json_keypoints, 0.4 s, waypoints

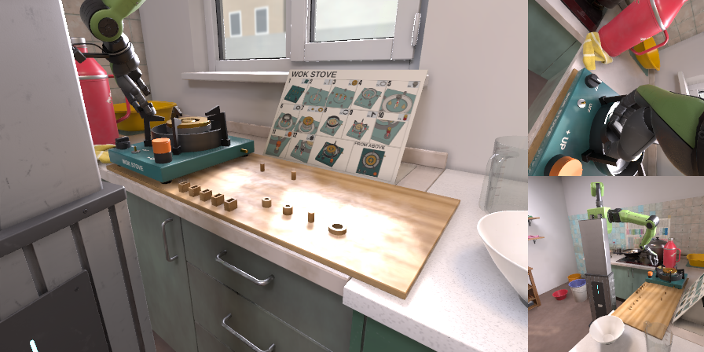R 170 -484 985, -34 -28 -90, 82 -55 -15, 32, tips 15 24 124, 24 71 125, 6 71 125, -10 42 56. Base. Camera -469 91 1097, 43 -83 -35, -89 -46 -2
{"arm": {"points": [211.6, -450.4, 1092.6, 149.2, -469.4, 988.6, 191.6, -497.8, 981.1], "thumb": [15.3, 24.2, 124.3], "index": [23.9, 70.9, 125.3], "middle": [6.1, 70.7, 125.2], "ring": [-10.3, 42.4, 55.7]}, "base": [0.0, 0.0, 0.000]}

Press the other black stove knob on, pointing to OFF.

{"arm": {"points": [239.3, -457.8, 1056.9, 198.4, -482.0, 945.1, 234.1, -490.5, 940.0], "thumb": [17.0, 46.7, 118.0], "index": [22.7, 58.0, 122.4], "middle": [5.9, 58.9, 121.2], "ring": [-10.3, 42.4, 55.6]}}
